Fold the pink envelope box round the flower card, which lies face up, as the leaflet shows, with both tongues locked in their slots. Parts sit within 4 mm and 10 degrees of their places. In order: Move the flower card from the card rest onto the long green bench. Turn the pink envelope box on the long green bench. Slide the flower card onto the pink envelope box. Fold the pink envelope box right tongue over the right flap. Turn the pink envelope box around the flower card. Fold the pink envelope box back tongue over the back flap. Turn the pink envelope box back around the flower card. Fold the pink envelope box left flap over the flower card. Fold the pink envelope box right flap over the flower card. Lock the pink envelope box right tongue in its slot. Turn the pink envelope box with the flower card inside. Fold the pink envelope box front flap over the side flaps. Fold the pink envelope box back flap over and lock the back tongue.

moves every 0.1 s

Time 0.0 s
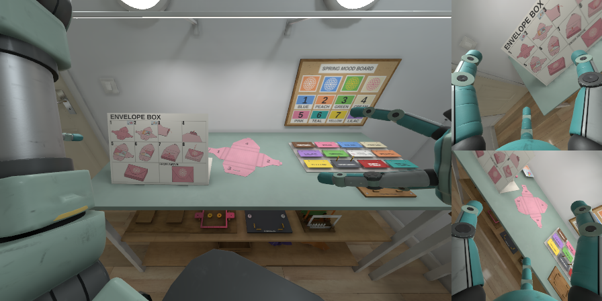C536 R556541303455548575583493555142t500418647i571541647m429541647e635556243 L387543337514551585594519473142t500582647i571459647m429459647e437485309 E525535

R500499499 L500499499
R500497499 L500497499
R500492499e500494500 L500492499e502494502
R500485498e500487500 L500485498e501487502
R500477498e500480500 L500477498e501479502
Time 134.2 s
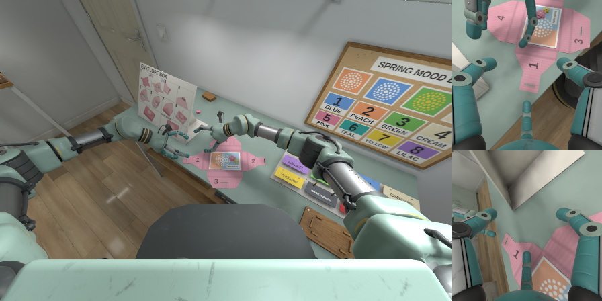C552 R474640378427563526564577493105t500440647i552530647m447531647e570589316 L450636357571569513550464421106t500560647i552470646m447470646e376573290 E500552

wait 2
R501498498
hold
R501499499 L502500500
R503506501500502500500 L506505506499500501500e510502511
R505513503499504500500 L510511512e517507517
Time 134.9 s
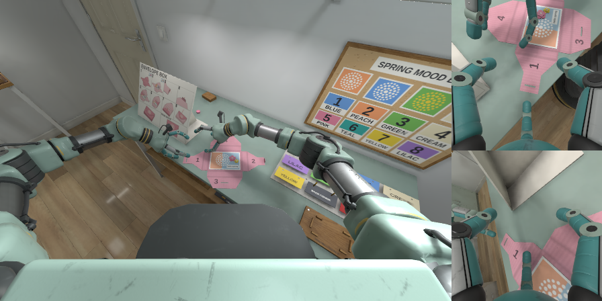C552 R475640378427563527564577493105t500440647i552530647m447531647e570589316 L451637358571569513550464421106t500560647i552470646m447470646e377573291 E500552

R504514503499504500500 L511513511e516508514
R502510501 L510511505e512508510
R500504499 L508505500
L507501498
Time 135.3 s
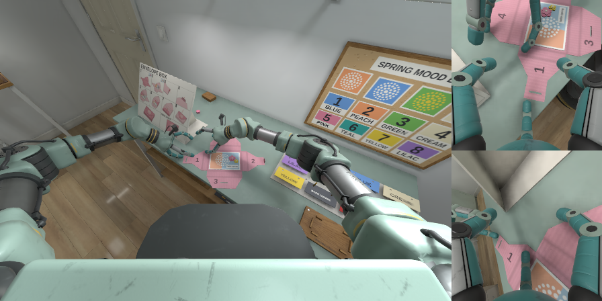C552 R475644379428563528563577490103t500440647i552530647m448527646e568591315 L454641361570570512550464421104t500560647i552470646m449471646e381575295 E500552

L507500498
R500501499m499504501 L507500499
Rm499505501 L506500499m498499501
Rm499506500
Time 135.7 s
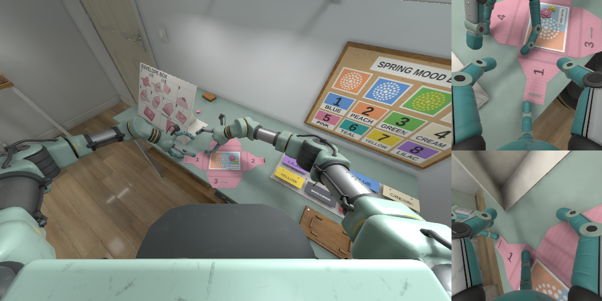C552 R475644379428563528563577490103t500440647i552530647m449527647e568591316 L456641361570570513550464421105t500560647i552470646m448470646e382575296 E500552

Rm498506500 L505499498m499499501
Rm498507500 L504499498
L504498499
Rm497508500 L504497499m500500501
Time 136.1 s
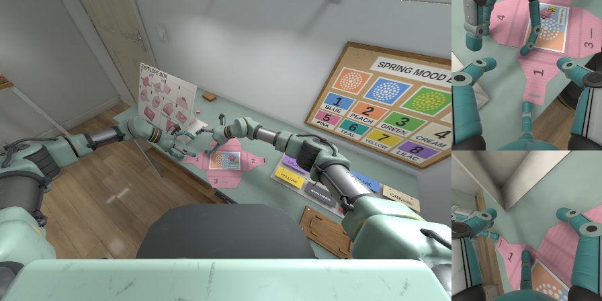C552 R475644379428563528563577489103t500440647i552530647m449528647e568591316 L456640361570571513550465421106t500560647i552470646m447469646e382575296 E500552

L504493497502502499500
Rm497509500 L505488496504503499500m502501501
Rm497509499 L506479495506505500500
Rm497509499 L509472494507507500500m505503500
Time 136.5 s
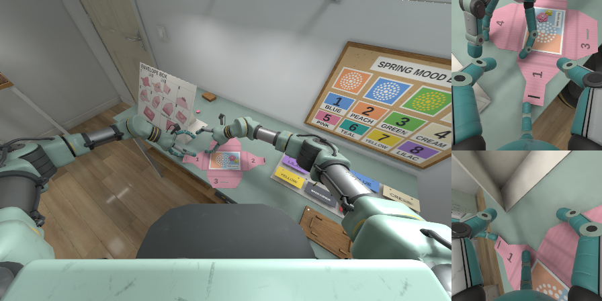C552 R475644379428563528563577489103t500440647i552530647m448528647e568591315 L457637360570570513548468418109t500560647i552470646m443467647e381573295 E500552

Rm497509499 L514469493509509501500
Rm497509499 L516471493508509501500m507503500
Rm497509499 L504484495504504500500m508504501
Rm496509499 L488500498499499499500m509504501
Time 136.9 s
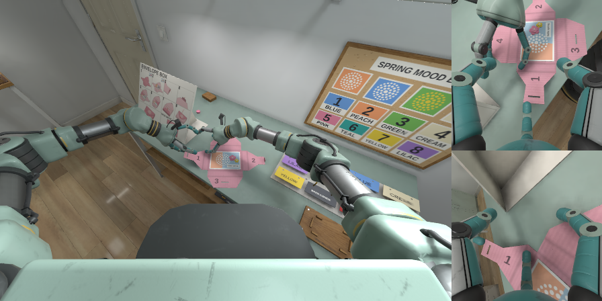C552 R475644380428563528563577489103t500440647i552530647m449529646e568591316 L461627358570570513540476412106t500560647i552470646m446469646e379569295 E500552

L477520499497497499500m506503501
R501501498m496510499 L477531499497497499500m501500500
L486525499498498499500m497498500
L494511499
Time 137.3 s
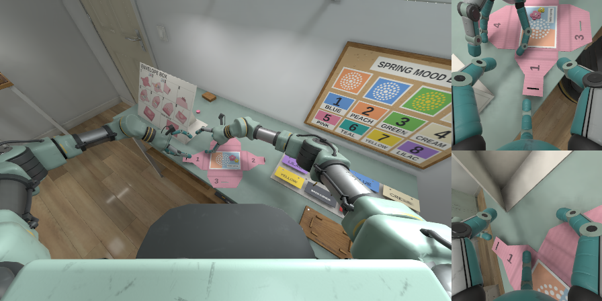C552 R475644379428563528563577489104t500440647i552530647m449530646e568591315 L453637358571570512543472414103t500560647i552470646m450471647e378573292 E500552

hold
Rm495509500
hold
L501500499
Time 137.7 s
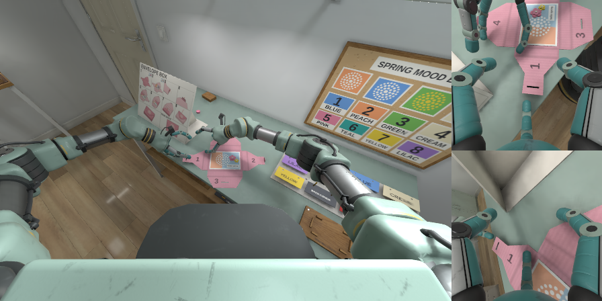C552 R475644380428563528563577489104t500440647i552530647m448530647e568591315 L452637358571570513543472414105t500560647i552470646m448470647e378574292 E500552

R501502498502498500500m495509499 L502504499
R500502498502497500500 L504509498
R500502498502496499500 L507508498498498500500
R500502498 L510504498497497500500
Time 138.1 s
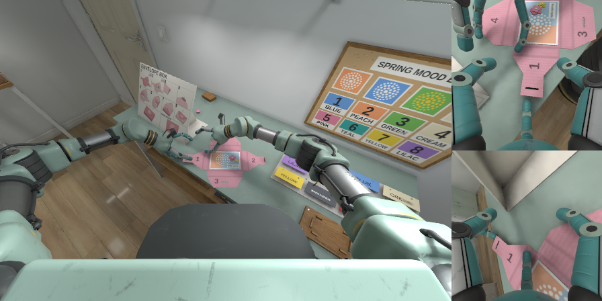C552 R475644380427563526563577492104t500440647i552530647m448530647e568591316 L454640358571570513544471415105t500560647i552470646m448470647e379575292 E500552

R499502498502495499500 L518500496497497500500
R499502497502494499500m495509499 L524496493e507497509
R498502497503492499500 L522485490503502500500
R498501497503492499500 L517472488507506501500
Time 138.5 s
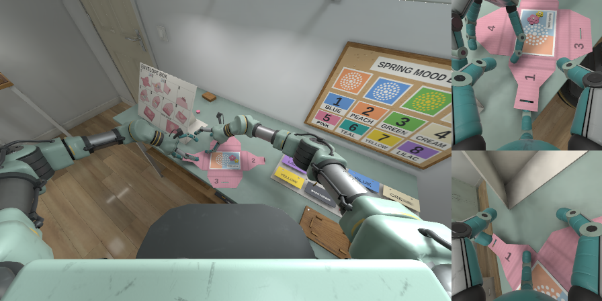C552 R474644379425563522564577499104t500440647i552530647m448530647e565591316 L461637355571570513544471415105t500560647i552470646m448470647e380574294 E500552

R498501497503494499500 L517462486511510502500
L524460485513513502500
L532465486513514502500
R501502498501499500500 L539473488513513503500m500500499
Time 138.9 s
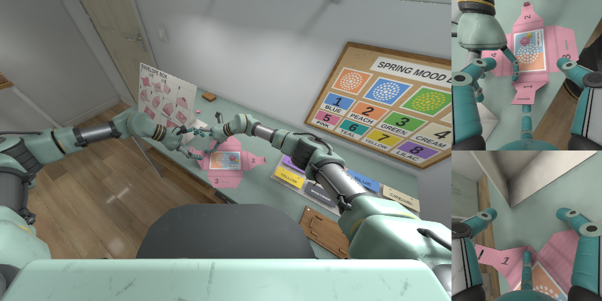C552 R473643379425563520565576502104t500440647i552530647m448531647e564591316 L470624351571570513530487406106t500560647i552470646m447469647e379568295 E500552

L544483490511511502500
Rm494509498 L545492492509509502500
L543500494505506501500m501501500
L536504496
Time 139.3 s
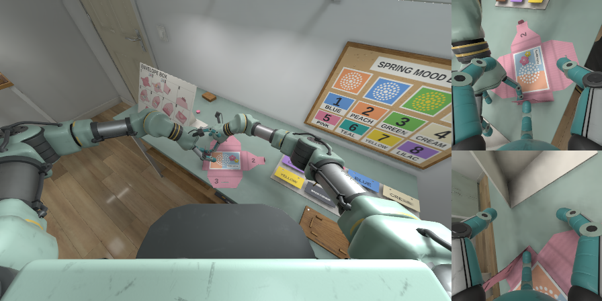C552 R473643379425563519564576502105t500440647i552530647m447531646e564591316 L486622348570570513521497402106t500560647i552470646m447469646e386566302 E500552

L507501498
R502502497m495508499 L475498500500499500500e486498488
L454503503496495499500e476500478
R502500497 L453513505491491498500e480506479
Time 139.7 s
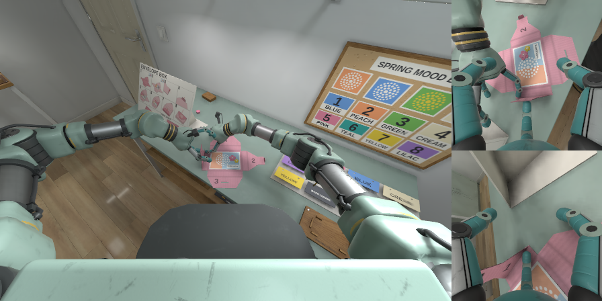C552 R473643379425563520564577502105t500440647i552530647m447531646e564591316 L477624349570570513524494403105t500560647i552470646m448470646e383566299 E500552

R502494497m496508499 L467517507487488497500e490508488
R506487498 L483514508487487497500e498510495
R519483500503497499500 L495511508487487497500e504508502
R535482503505494499500m501497501 L499509507487487497500
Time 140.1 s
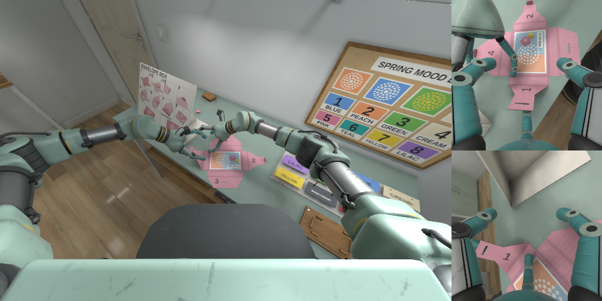C552 R477639379425563519565576505109t500440647i552530647m444538645e567589316 L471629352571569513539476411105t500560647i552470646m448470646e381569296 E500552

R547488505506491499500m503494501 L501508507487487497500
R553493507507490499500m504493501 L501507506488488497500
R555498507507490499500 L500505503492492498500
R553501506506490499500 L500502501496496499500
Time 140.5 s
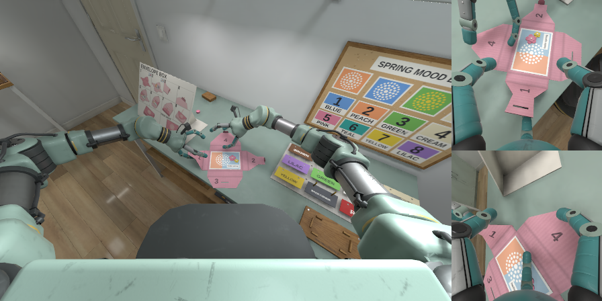C552 R496638382424563515565574520105t500440647i552530647m447531646e578587315 L470632354572568513549463421105t500560647i552470646m448470646e382571297 E500552

R545507504504493499500
R535513501503496500500 L502498499
R520513499501498500500 L507495498
R509508499 L514492498
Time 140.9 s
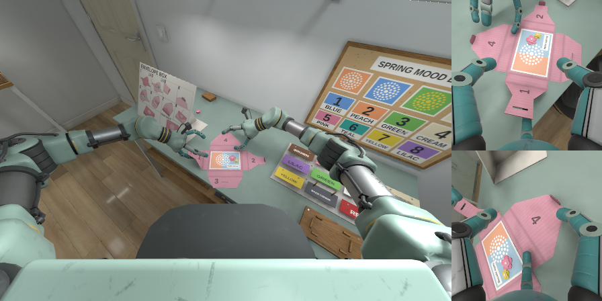C552 R508642383423563513564573525104t500440647i552530647m448530647e583588313 L471631354572568513549463421105t500560647i552470646m448470646e382571297 E500552

R501502499 L524491498
L531494499
L532502498
Rm500503500 L528509498
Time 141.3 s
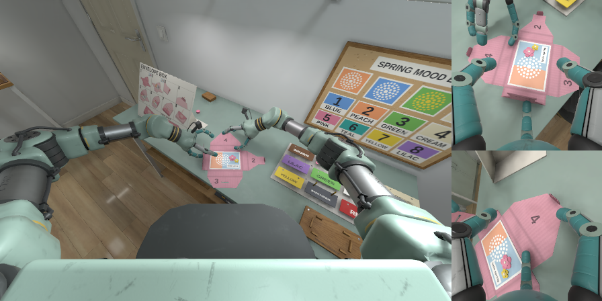C552 R508642383423563513564573525104t500440647i552530647m448528646e582588313 L482631354572568513549463421105t500560647i552470646m448470646e387571302 E500552

R500500498 L519516498
L511519499
Rm499504500 L501519499m500499501
L494516498
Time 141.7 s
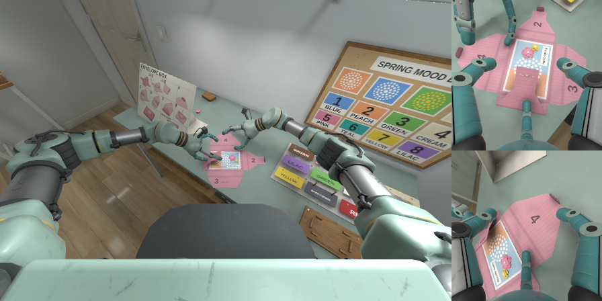C552 R508642383423563513564573525104t500440647i552530647m448528646e582588313 L485638354572568512549463421104t500560647i552470646m449470647e391575304 E500552

Rm499505501 L493509499
L496504499m498499500
Rm499505500
Rm498505500
Rm498506500 Lm496498499
L500498499
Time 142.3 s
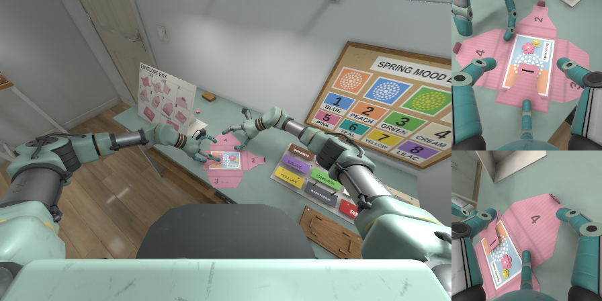C552 R508642383423563513564573525104t500440647i552530647m448529647e582588313 L483640354572568513549463421104t500560647i552470646m450471647e390577303 E500552

Rm498506499 L496493499500500501500
Rm498507499 L491489500500500502500m496498499
L486492500m497498500
L483499499m499500500
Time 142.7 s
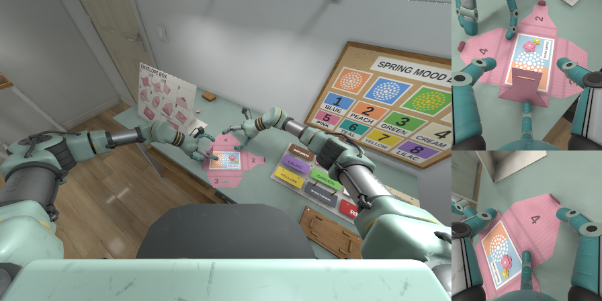C552 R508642383423563513564573525104t500440647i552530647m448529647e582588313 L481637354571570513550464421107t500560647i552470646m446469646e389574302 E500552

Rm498507499 L489507499m501501500
L498511499m502501500
Rm497507499 L506510499
R501501499 L509504499
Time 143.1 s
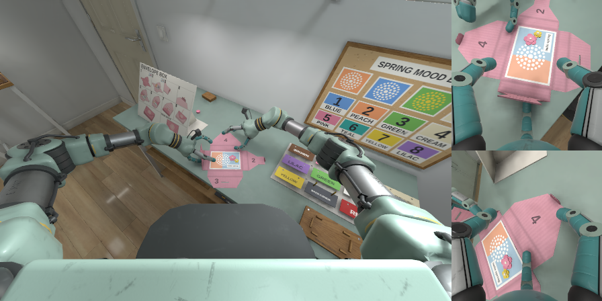C552 R508642383423563513564573525104t500440647i552530647m448530646e582588313 L478641355571570513550464421105t500560647i552470646m448470646e388576301 E500552

L509501498
L509500498
L507499498m498499501
L505498499
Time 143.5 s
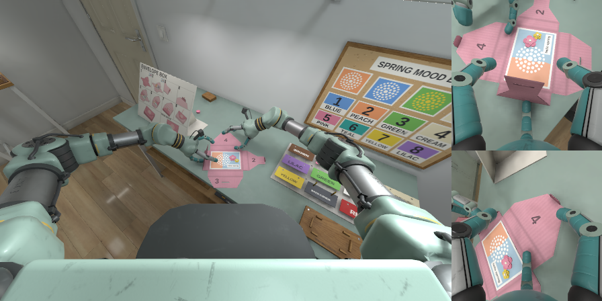C552 R508642383423563513564573525104t500440647i552530647m448530646e582588313 L480641355570570513550464421104t500560647i552470646m449470646e390576302 E500552

L504496499m498500501
Rm497507500 L504494498
L505492498
L504490499
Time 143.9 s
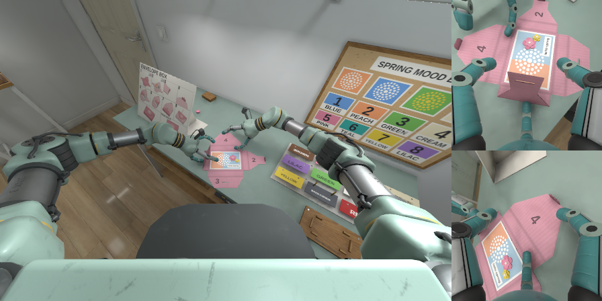C552 R508642383423563513564573525104t500440647i552530647m448530646e582588313 L481639354570570512550464421107t500560647i552470646m445468647e390575303 E500552

Rm497507500 L504490499501500498500m502502500
L504489499501500496500m504502500
L504491498501500494500
L505492499501500494500m507503501
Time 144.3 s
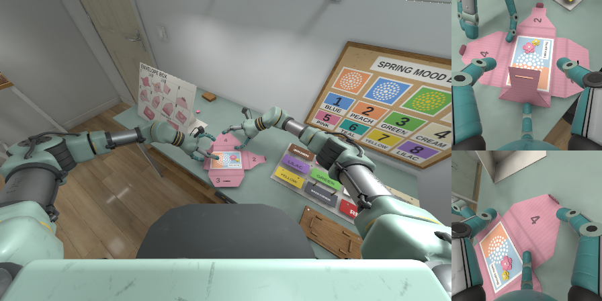C552 R508642383423563513564573525104t500440647i552530647m448531647e582588313 L482636354573567513549463421109t500560647i552470646m442468646e389575302 E500552

L507495499501500494500m509504501
Rm496506500 L510496499502500494500m510504501
L509499499501500494500m511504501
L506500499501500496500m510503501
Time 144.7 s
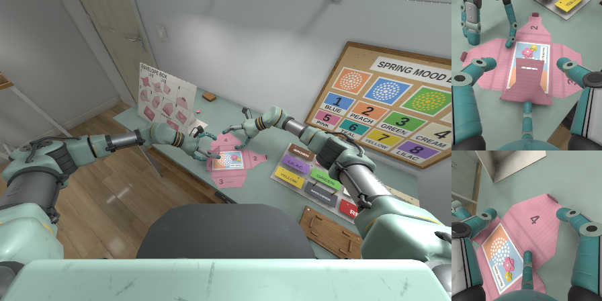C552 R508642384424563513564572525104t500440647i552530647m450532647e582588314 L484635354577562514546460421106t500560647i552470646m445471646e388578301 E500552

Rm494504500 L497504500500500501500
Rm494504499 L489506500500500506500m507499501
R497498498m493504499 L485505500499500508500m504497501e499485505
R495494499m493504499 L486500500499500508500m500498501e499485505
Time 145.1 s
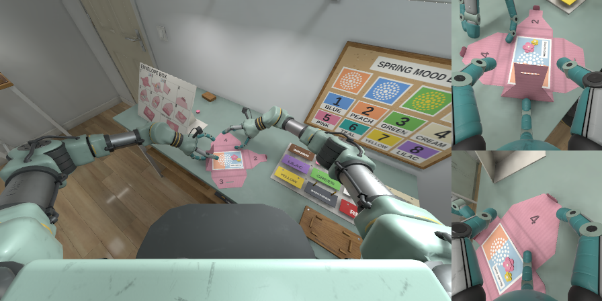C552 R508642384424563513564572525104t500440647i552530647m449531647e582588313 L481637354574566513548462421101t500560647i552470646m454472647e388576301 E500552

L491498499m495498500e500489504
Lm494499499e501497502
R500497498m498500500 L499498498500500501500
Rm502497500
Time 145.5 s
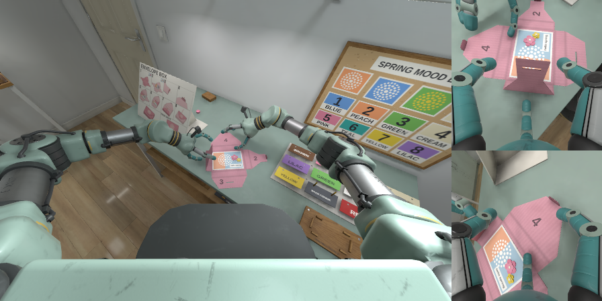C552 R507641383423563513564573525108t500440647i552530647m443535646e582587313 L479636354571569513550464421104t500560647i552470646m449470647e387573301 E500552

Rm504496501
hold
R500495499m503498500
R501491498501500500500 L501498500499499500500
